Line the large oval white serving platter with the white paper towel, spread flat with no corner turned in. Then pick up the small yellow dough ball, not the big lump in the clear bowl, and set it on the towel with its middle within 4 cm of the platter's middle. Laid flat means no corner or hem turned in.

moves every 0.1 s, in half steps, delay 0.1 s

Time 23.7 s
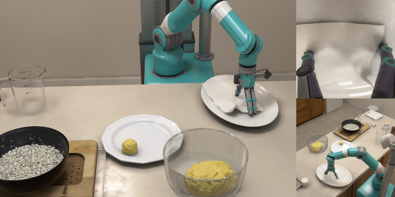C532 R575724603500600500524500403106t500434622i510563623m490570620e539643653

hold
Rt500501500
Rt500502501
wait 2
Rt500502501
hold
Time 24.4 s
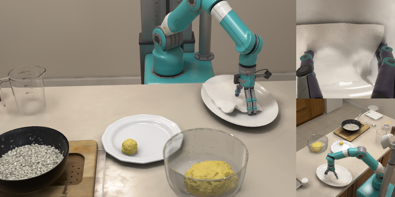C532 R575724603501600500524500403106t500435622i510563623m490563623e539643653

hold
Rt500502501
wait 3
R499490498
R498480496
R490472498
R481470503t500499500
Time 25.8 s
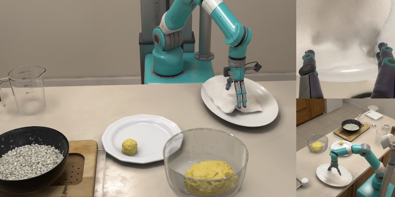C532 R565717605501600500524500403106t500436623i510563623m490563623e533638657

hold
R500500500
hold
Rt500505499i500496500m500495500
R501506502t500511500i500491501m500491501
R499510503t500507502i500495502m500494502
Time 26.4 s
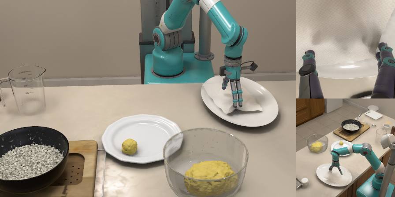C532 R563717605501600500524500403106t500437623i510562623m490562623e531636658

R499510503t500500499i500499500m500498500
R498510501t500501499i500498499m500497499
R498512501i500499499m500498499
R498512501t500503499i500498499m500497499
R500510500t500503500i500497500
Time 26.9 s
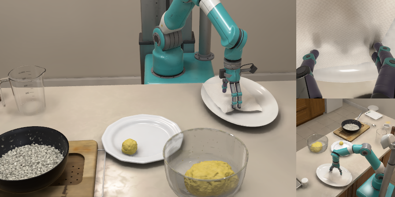C532 R562720606501600500524500403095t500445623i510555624m490554623e532637658

R501510502t500510502i500492501m500491501
R499512503t500499500i500499500m500499500
R500512500t500504501i500496501m500495501
R500510500t500497499i500501499m500503500
R500510500i500501499
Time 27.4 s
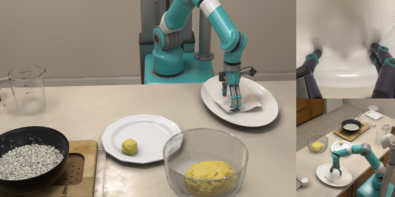C532 R562723606500600500524500403087t500449623i510551624m490549624e532638657

R500500500
Rt500498499m500503499
hold
Rm500501500
hold
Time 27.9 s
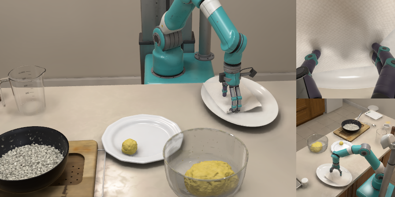C532 R562724606501600500524500403090t500447622i510552623m490552623e532638657

Rm500499500
hold
hold
R500502500
hold
hold
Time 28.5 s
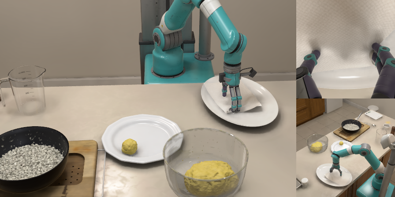C532 R562724606501600500524500403090t500447622i510552623m490552623e532638657

hold
Rt500494500i500507500m500507500
Rt500492500i500508500m500510500
Rm500508500
Rt500496500i500502500m500502500
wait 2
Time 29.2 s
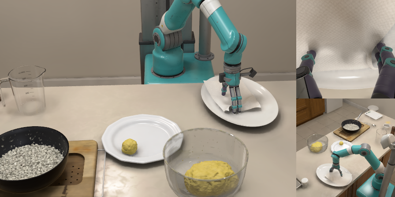C532 R562724606501600500524500403106t500439622i510559623m490560623e532638657

hold
hold
Rt500501500
hold
hold
Rt500501501
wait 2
R500486500
R500470500t500501500
R500464500
R498466501
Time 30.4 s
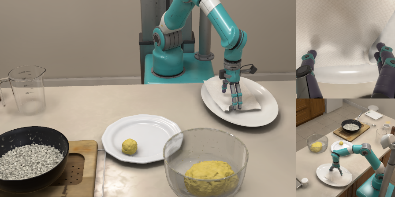C532 R563719606501600500524500403105t500440623i510559623m490559623e532637658

R499478498
R500494500
hold
hold
R495500503t500504500i500496500m500496500
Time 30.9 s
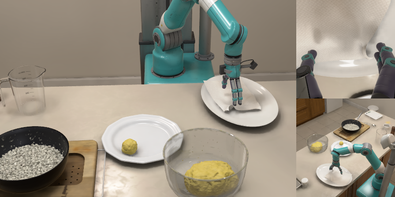C532 R562716606501600500524500403105t500440622i510559623m490559623e531636659

R492500506t500512500i500488500m500488500
R488500511i500488500m500488500
R487500514501500502500t500509500i500489500m500489500
R487502514t500506500i500488500m500489500
R488502511t500505500i500495500m500495500
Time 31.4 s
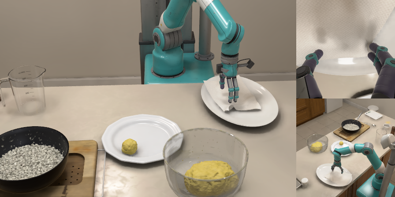C532 R560716608500600500524500403079t500452623i510546623m490546623e530634661

R490500507t500505499i500495500m500495500
R494500505t500506499i500497500m500496500
Rt500499500i500496500
Rt500508500i500488499m500488499
Rt500502500i500499500m500499500
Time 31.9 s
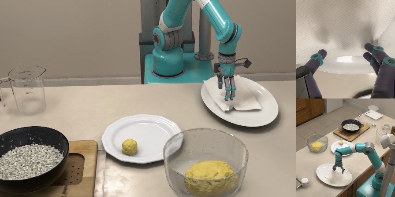C532 R558716610500600500524500403066t500458622i510538623m490538623e528633663

Rt500509500i500494500m500494500
Rt500499500i500504500m500504500
Rt500499500
Ri500504500
hold
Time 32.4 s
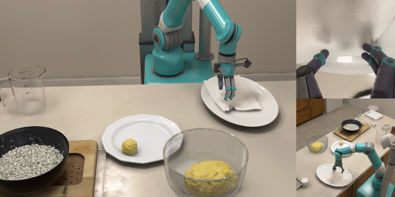C532 R558716610500600500524500403058t500463622i510535623m490536623e528633662

R499502498
R501514497
R500524496
R500524496
R499518498
R500510500
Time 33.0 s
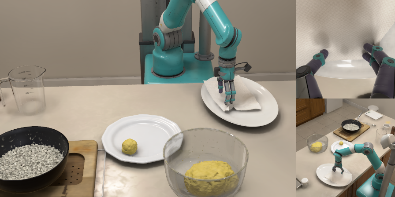C532 R558720609500600501524501403061t500462622i510537623m490537623e529635661

hold
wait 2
R500500500
R500504500
R500506500
R500508500
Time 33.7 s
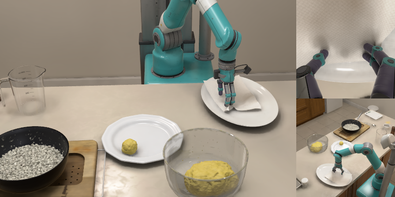C532 R558722609500600500524500403061t500462622i510537623m490537623e530635660

R500508500
R500508500
R500508500
R500512500
R500500500
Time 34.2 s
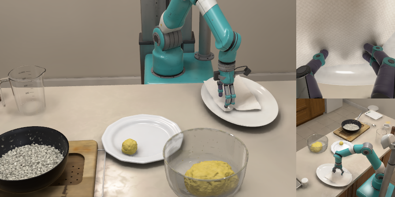C532 R558724609500600500524500403061t500462622i510537623m490537623e530635660

hold
hold
hold
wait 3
R499502498
R503502492
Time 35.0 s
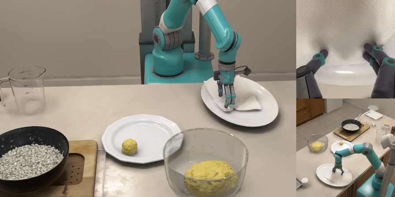C532 R558723609500600500524500403062t500461622i510538623m490538623e530635660

R508502485
R512502476
R514502470
R513502468
R511502474i500501501
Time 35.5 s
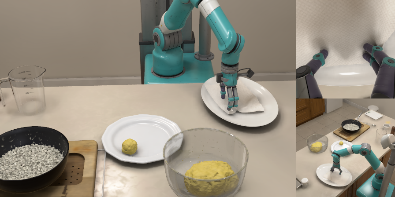C532 R560723604500600500524500403061t500461622i510537623m490538623e532638656

R508502480
R506502486i500502501
hold
R501504497
hold
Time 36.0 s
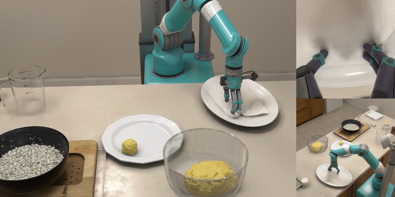C532 R562723600500600500524500403061t500461622i510537623m490538623e533641653

hold
R500502500497500499500
R501500502493500499500i500503500
hold
Ri500500499
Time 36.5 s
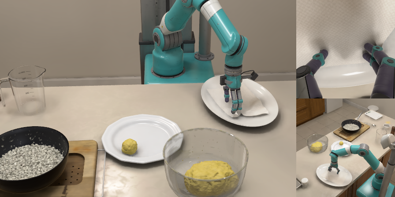C532 R563723600501600497524497403063t500461622i510539624m490538623e533640654

hold
Ri500498500
Ri500509500m500508500
Ri500507501m500506501
Ri500514499m500513500
Ri500513499m500512499
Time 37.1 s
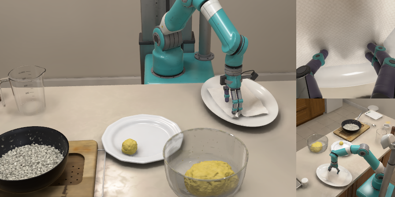C532 R563723600500600497524497403068t500461622i510545624m490543623e533640654

Ri500512498m500512498
Ri500510499m500510499
Ri500509498m500508499
Ri500507498m500507499
Ri500507498m500507499
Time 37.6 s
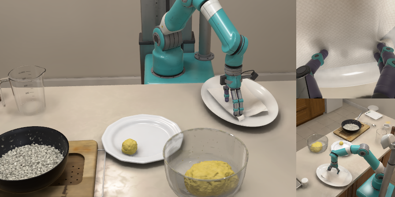C532 R563723600500600497524497403084t500461622i510561622m490559622e533640654

Ri500506498m500507498
Ri500505499m500506498
Ri500505498m500506498
Ri500505498m500506498
Ri500505498m500505498
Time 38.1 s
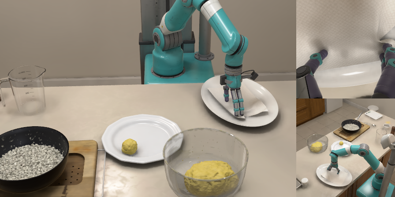C532 R563723600500600497524497403094t500460622i510569619m490569619e533640654

Ri500505498m500505498
Ri500504498
Ri500502499
hold
R499492498
R499480498
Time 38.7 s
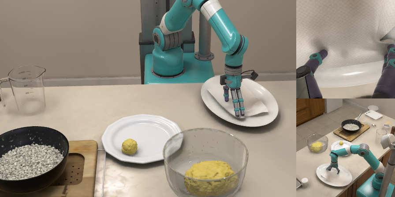C532 R563723600500600497524497403100t500460622i510575617m490575617e533640654

R506468499
R513458500500502500500
R520466499503502501500
hold
hold
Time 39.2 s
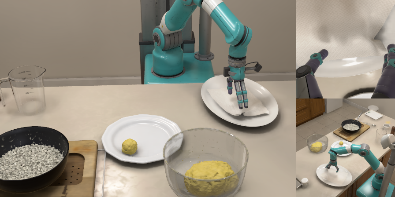C532 R565715600500600498523498403099t500461622i510575617m490575617e533639655

hold
R500498487t500495500i500479506m500479506
R502496470t500499500i500476506m500476506
R504496452497500499500i500479505
R505496441496500497500t500501500i500485501m500486501
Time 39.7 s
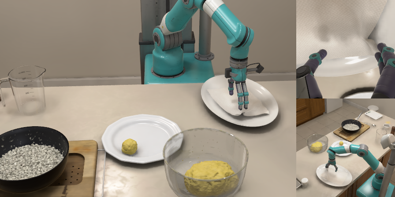C532 R566714595500600498523498403083t500459622i510556622m490556623e534641653

R504496435496500497500i500487501m500487500
R503496433t500493500i500487500m500488500
R503494442496500497500i500498500m500498500
R503496451t500506500i500492500m500493500
R503496462497498499500t500502500i500497500m500496500
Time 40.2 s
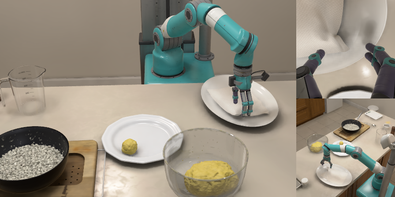C532 R567713578502600496523495403073t500454623i510542623m490542623e537653641

R502498474t500504500
R500500487497500499500t500502499
R500500496t500507500i500493500m500494500
Rt500517498i500486499m500486499
Rt500501500i500498500m500498500
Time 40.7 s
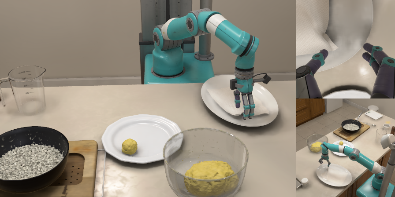C532 R567713574503600494524494403058t500463622i510535623m490536623e538660636

R501500502t500493500i500508500m500507500
R503500514503500501500t500488500i500512500m500512500
R506500529t500492500
R510502545504500503500i500504500m500504500
R514502556505500502500
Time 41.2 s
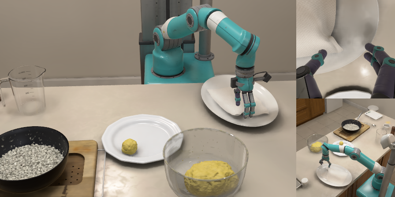C532 R568713578502600495524495403068t500458622i510540623m490541623e538657638

R514504561508500503500
R514506561508500503500
R512510553505500502500
R510512545
R505514531
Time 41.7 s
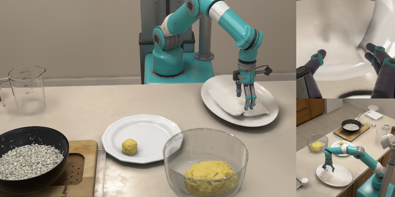C532 R572715593500600500524500403070t500458622i510542623m490542623e538647648

R504512520
R503506510
hold
hold
hold
R500512500
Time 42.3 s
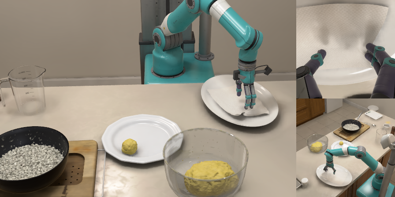C532 R573717597500600501524501403070t500458622i510542623m490542623e538645651

R500522500
R500522500
R500518500
hold
R500504500
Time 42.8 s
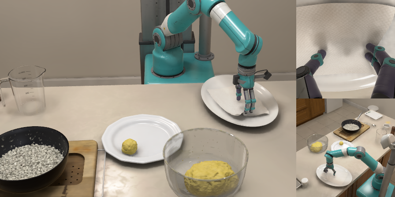C532 R573722597500600501524501403070t500458622i510542623m490542623e539646650

hold
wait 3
R499502498
R499506498
R500508500
R498510501
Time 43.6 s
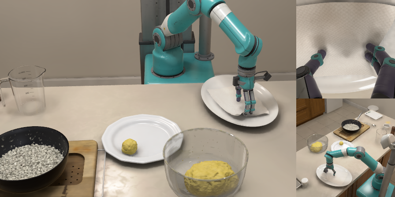C532 R573722597500600501524501403070t500458622i510542623m490542623e539646650

R498510501
R500508500
R500500500
hold
hold
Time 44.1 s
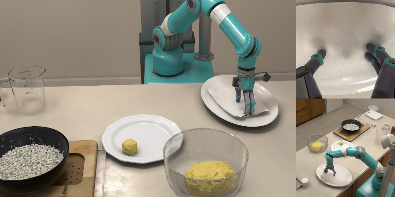C532 R573723597500600500524500403070t500457622i510542623m490542623e539646650

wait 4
R500502500
hold
hold
Rt500496500
Rt500500502
Rt500499502
Rt500499502
Rt500496501
Rt500495501
